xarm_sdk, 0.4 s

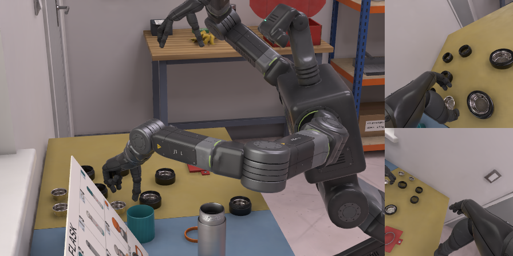R 448 -140 345, 0 0 -100, 100 0 0, 96, tips 15 -12 123, 21 106 124, 4 106 125, -13 107 122, -28 104 102. L 593 234 50, 3 -3 -100, -74 67 -4, 55, tips 15 -12 124, 24 -82 125, 6 -82 125, -10 -40 66, -21 -39 60. Base. Camera 425 1617 794, 0 -93 -38, -100 1 0
right.set_servo_cartesian([447.9, -139.6, 345.4, -180.0, 0.1, 90.0])
right.set_gripper_position(850)
right.move_thumb(14.9, -12.0, 123.1)
right.move_index(21.1, 105.6, 124.2)
right.move_middle(3.9, 106.3, 125.3)
right.move_ring(-12.5, 106.7, 121.6)
right.move_little(-28.1, 104.4, 102.2)
left.set_servo_cartesian([593.0, 234.1, 50.0, -177.9, -0.2, -132.0])
left.set_gripper_position(489)
left.move_thumb(15.3, -11.8, 124.4)
left.move_index(24.1, -82.0, 125.3)
left.move_middle(6.1, -82.1, 125.5)
left.move_ring(-9.9, -40.4, 65.9)
left.move_little(-21.2, -38.9, 59.7)
base.move(0.0, 0.0, 0.0)

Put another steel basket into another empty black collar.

right.set_servo_cartesian([447.6, -139.4, 345.5, -180.0, 0.1, 90.0])
left.set_servo_cartesian([612.1, 253.5, 22.4, -180.0, 0.0, -128.5])
left.set_gripper_position(492)
left.move_thumb(15.6, -11.3, 124.8)
left.move_index(24.2, -81.4, 125.3)
left.move_ring(-9.9, -40.6, 65.8)
left.move_little(-21.4, -39.3, 59.3)
base.move(0.1, 0.1, 0.0)
